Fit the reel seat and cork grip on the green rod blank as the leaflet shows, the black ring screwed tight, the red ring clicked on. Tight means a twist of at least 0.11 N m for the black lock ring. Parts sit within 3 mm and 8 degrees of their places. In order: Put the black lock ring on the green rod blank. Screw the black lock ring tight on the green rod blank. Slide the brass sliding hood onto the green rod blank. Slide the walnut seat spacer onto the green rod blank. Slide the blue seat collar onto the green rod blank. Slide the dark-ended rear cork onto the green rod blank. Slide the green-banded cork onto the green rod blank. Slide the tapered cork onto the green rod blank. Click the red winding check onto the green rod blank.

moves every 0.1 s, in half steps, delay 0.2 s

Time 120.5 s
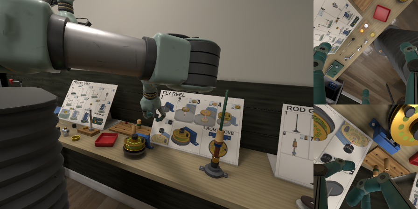C514 R497560412503588548403492522040t500468638i482490595m473516647e519498315 L397480426500600500576500436142t500582647i571459647m429459647e332448435

R429510618495512503500
R433512619497512503500
R439520610497510503500
R447532596497510503500
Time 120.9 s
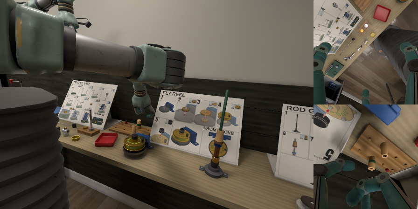C514 R485562432505589545405491529040t500468638i482490595m473516647e508499337 L396480426500600500576500436142t500582647i571459647m429459647e332448435

R464542567
R480546536
R493532513
R498516501
